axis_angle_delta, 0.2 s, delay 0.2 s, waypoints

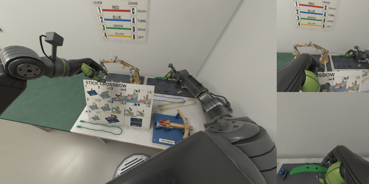R 599 -530 68, 45 35 -82, 61 -79 -1, 7, tips 15 30 124, 16 60 125, 7 45 64, -10 41 57, -21 40 52. L 451 -26 364, -23 -62 -75, -94 34 1, 19, tips 15 -23 124, 15 -71 126, 6 -43 74, -10 -40 66, -21 -39 60. Base. Head -24 49. Camera 95 -34 628, 60 -27 -75, -41 -91 0

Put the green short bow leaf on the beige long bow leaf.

right position: -1.7 5.3 5.0; rotation: 0.06 0.02 -1.00 17.3; gripper: 0.0; thumb: 0.1 1.0 -0.3; index: 0.1 -1.1 -0.4; middle: 0.0 0.1 -0.1; ring: 0.0 0.2 -0.1; little: 0.0 0.1 -0.1
left position: 0.0 0.0 0.0; rotation: -0.89 0.16 0.43 0.4; gripper: 1.9; thumb: 0.1 0.0 0.0; index: 0.0 0.0 0.0; middle: 0.0 0.0 0.0; ring: 0.0 0.0 0.0; little: -0.1 0.0 -0.1
base: 0.0 0.0 0.1
